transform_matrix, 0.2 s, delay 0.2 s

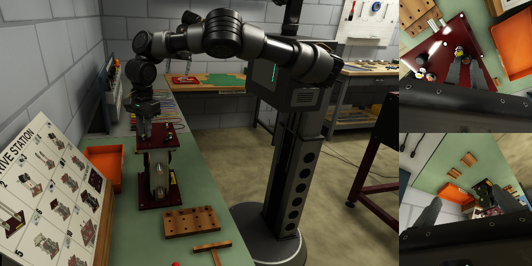R 454 -333 1122, 25 40 -88, -85 53 0, 100. L 650 177 1024, 0 0 -100, 73 -69 0, 20. Camera 667 950 1394, -24 -87 -43, -97 24 4
right matrix: -0.471 -0.846 0.252 0.454 -0.745 0.534 0.400 -0.333 -0.472 0.001 -0.881 1.122; gripper: 0.100
left matrix: 0.686 0.727 0.000 0.650 0.727 -0.686 -0.001 0.177 0.000 0.001 -1.000 1.024; gripper: 0.020

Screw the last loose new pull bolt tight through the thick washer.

right matrix: -0.472 -0.845 0.252 0.454 -0.745 0.535 0.400 -0.334 -0.473 0.001 -0.881 1.122
left matrix: -0.256 0.967 0.000 0.655 0.967 0.256 0.000 0.176 0.000 0.000 -1.000 1.023
